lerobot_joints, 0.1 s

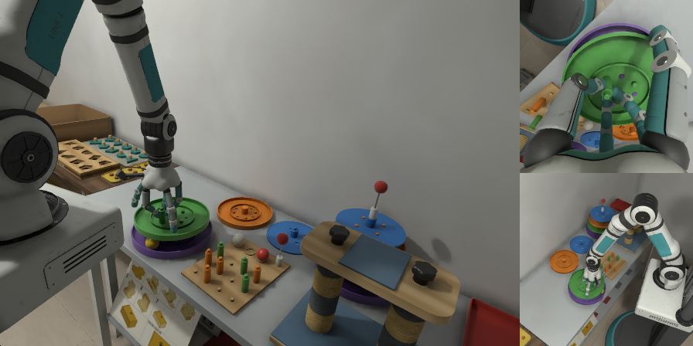R joints -6 27 130 0 23 22, 448 44 99, 0 0 -100, 96 -27 0, 12, tips 0 -13 145, 89 -29 145, 9 11 145, -8 11 145, -89 -29 145. Torso joints 746. Base. Camera -172 -459 583, 86 31 -40, 37 -92 9
{"j1.pos": -6.3, "j2.pos": 27.3, "j3.pos": 129.9, "j4.pos": 0.4, "j5.pos": 22.7, "j6.pos": 21.6, "grip.pos": 7, "thumb_x.pos": 0.0, "thumb_y.pos": -13.4, "thumb_z.pos": 145.0, "index_x.pos": 89.5, "index_y.pos": -28.6, "index_z.pos": 145.1, "middle_x.pos": 8.9, "middle_y.pos": 11.4, "middle_z.pos": 145.0, "ring_x.pos": -7.5, "ring_y.pos": 11.1, "ring_z.pos": 145.1, "little_x.pos": -89.2, "little_y.pos": -28.6, "little_z.pos": 145.5, "t1.pos": 746.1, "forward.pos": 0.0, "left.pos": 0.0, "turn_left.pos": 0.0}

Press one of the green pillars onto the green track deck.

{"j1.pos": -6.3, "j2.pos": 29.6, "j3.pos": 129.3, "j4.pos": 0.3, "j5.pos": 21.1, "j6.pos": 21.6, "grip.pos": 0, "thumb_x.pos": 0.0, "thumb_y.pos": 8.8, "thumb_z.pos": 129.5, "index_x.pos": 89.9, "index_y.pos": -28.8, "index_z.pos": 145.1, "middle_x.pos": -3.6, "middle_y.pos": -5.2, "middle_z.pos": 132.2, "ring_x.pos": 5.7, "ring_y.pos": -5.6, "ring_z.pos": 131.6, "little_x.pos": -89.6, "little_y.pos": -29.1, "little_z.pos": 145.1, "t1.pos": 745.4, "forward.pos": 0.0, "left.pos": 0.0, "turn_left.pos": 0.0}
